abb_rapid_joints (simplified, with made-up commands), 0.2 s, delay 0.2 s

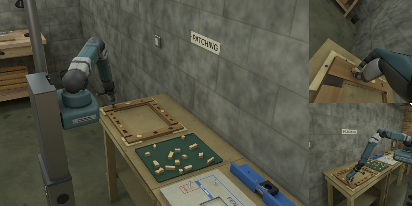R joints -54 71 85 -14 -18, 428 510 45, 18 -7 -98, 37 93 0, 3, tips 15 34 125, 16 59 126, 6 44 68. Torso joints 862. Base. Camera -255 -1377 1073, 42 78 -46, 88 -47 0
MoveAbsJ [-53.9,70.9,84.8,-14.2,-18.3], v10, fine, tool0;
g_MoveTo 2.8;
Set_thumb [15.4,33.5,124.7];
Set_index [16.0,58.6,125.8];
Set_middle [6.3,44.0,68.3];
Set_torso [861.8];
Set_base [0.0,0.0,0.0];

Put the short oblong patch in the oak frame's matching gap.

MoveAbsJ [-53.9,71.5,84.4,-14.3,-18.3], v20, fine, tool0;
g_MoveTo 0.0;
Set_thumb [15.4,38.2,123.5];
Set_index [16.6,53.9,124.6];
Set_middle [6.2,43.8,68.8];
